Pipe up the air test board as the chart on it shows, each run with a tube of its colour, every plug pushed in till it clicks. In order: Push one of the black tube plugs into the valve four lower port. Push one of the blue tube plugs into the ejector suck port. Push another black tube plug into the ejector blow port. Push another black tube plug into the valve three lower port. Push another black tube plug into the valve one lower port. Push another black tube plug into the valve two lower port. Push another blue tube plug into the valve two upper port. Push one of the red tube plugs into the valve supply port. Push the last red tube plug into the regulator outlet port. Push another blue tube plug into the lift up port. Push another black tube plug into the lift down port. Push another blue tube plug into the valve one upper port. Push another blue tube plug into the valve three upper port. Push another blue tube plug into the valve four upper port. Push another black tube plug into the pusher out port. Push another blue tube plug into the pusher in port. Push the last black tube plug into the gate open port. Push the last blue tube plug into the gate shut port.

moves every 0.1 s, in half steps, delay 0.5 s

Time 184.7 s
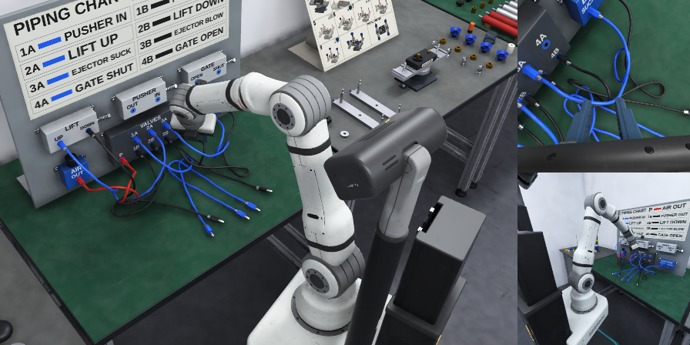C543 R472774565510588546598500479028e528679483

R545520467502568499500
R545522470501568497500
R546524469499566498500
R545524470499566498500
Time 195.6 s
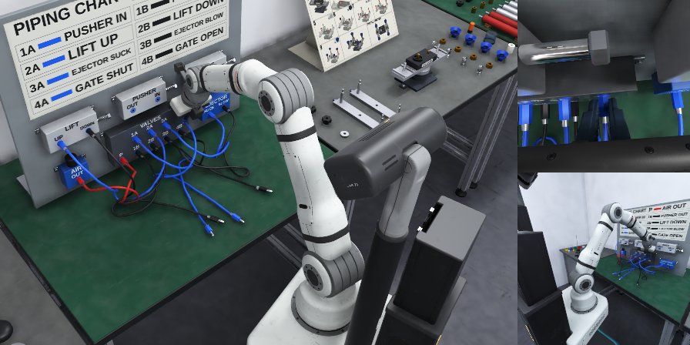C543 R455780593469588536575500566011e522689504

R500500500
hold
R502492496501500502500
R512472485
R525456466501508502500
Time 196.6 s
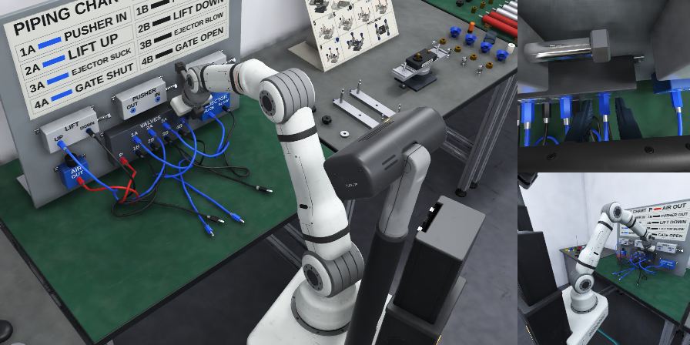C543 R456778592468588536575500566028e523688503

R532510433500572500500
R532512433500574500500
R530514434500574500500
R528516435500572500500
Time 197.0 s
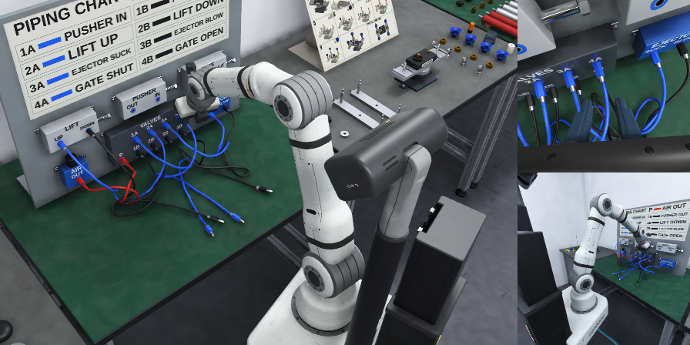C543 R464771579479587544591500542028e530680489

R525520437500572500500
R523520438500574500500
R520522441500574500500
R520524443499572498500
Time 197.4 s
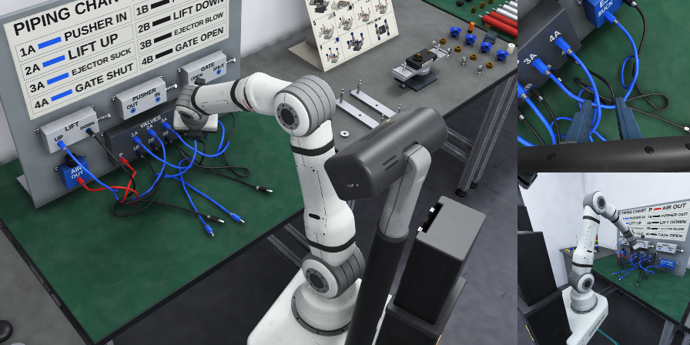C543 R471773565503587549600500493028e529678482

R518528444499572498500
R516530448499572498500
R514530449500572500500
R512532451500572500500
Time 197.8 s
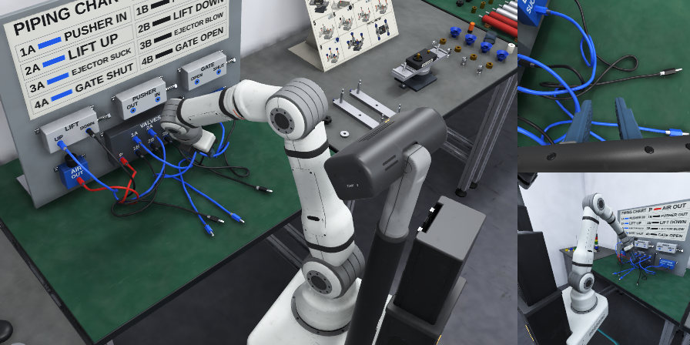C543 R477776552527587542584500445028e525679480

R512532451499572498500
R512538451499572498500
R511542452500568500500
R509538463500554500500
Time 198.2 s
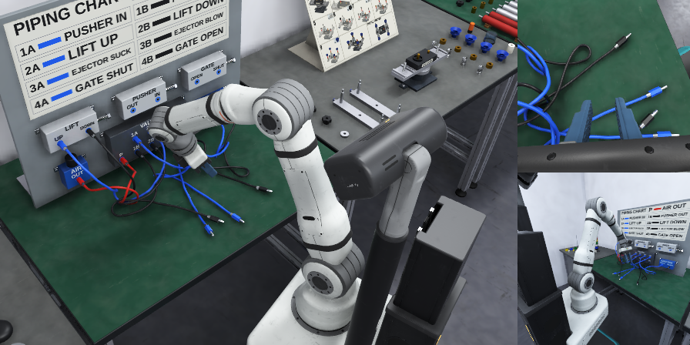C543 R480782541545586523546500411028e519682483

R506530477500536500500
R502518489
R501506494500506500500
hold
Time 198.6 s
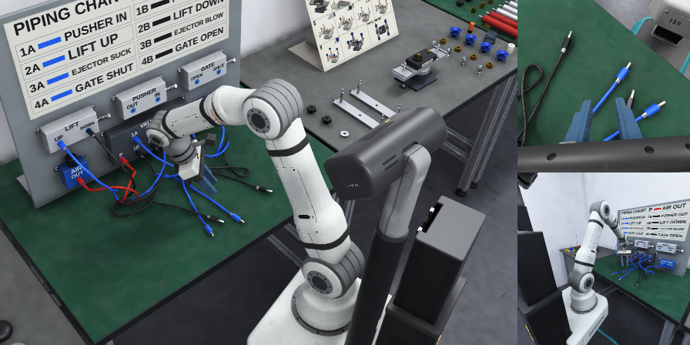C543 R483789531551586498496500400028e515685488

hold
R498514489502500506500
R495530479503502512500
R496544476503504512500
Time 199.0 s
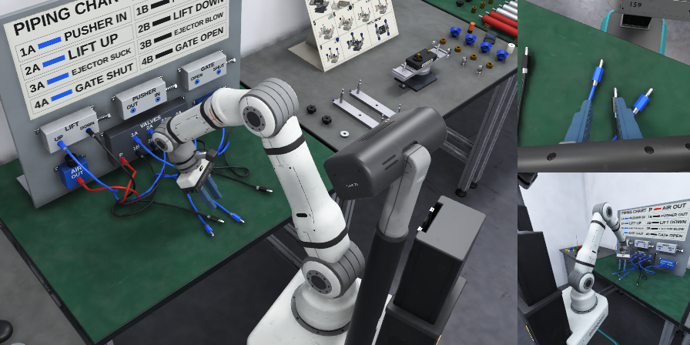C543 R484795525549586484468500405028e513687491

R497548485501504509500
R498542494
R499528498
hold
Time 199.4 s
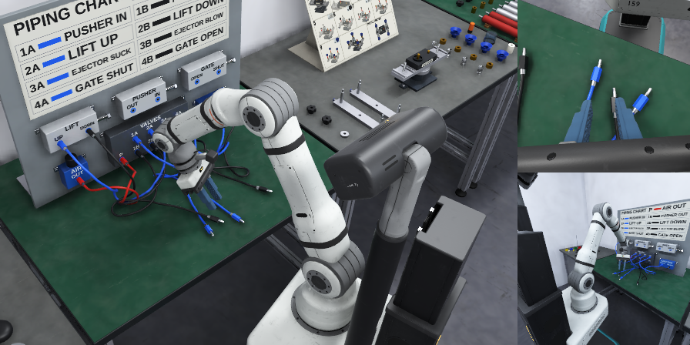C543 R484796524547587484467500406028e513687491

R500504500
hold
hold
R500502500500500500472
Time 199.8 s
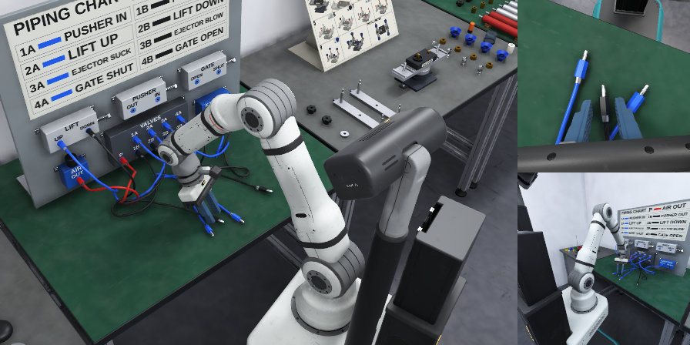C543 R484805521542590484465499406028e512688491

hold
hold
hold
hold
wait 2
